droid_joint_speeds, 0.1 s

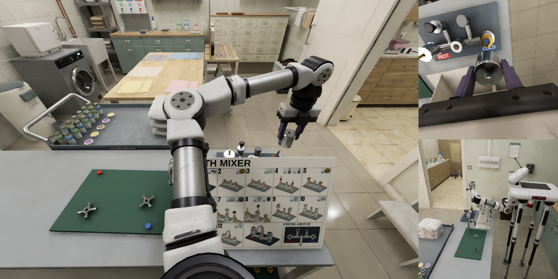R joints -15 108 83 88 72 97 -77, 697 -284 1087, -1 0 -100, 2 -100 0, 47. Torso joints 662. Base. Camera 254 0 1461, 75 0 -66, 0 -100 0

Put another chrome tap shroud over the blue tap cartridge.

[0.00, -0.22, 0.23, 0.06, 0.21, -0.24, 0.02, 0.66, 0.001, 0.000, 0.000, 0.00]
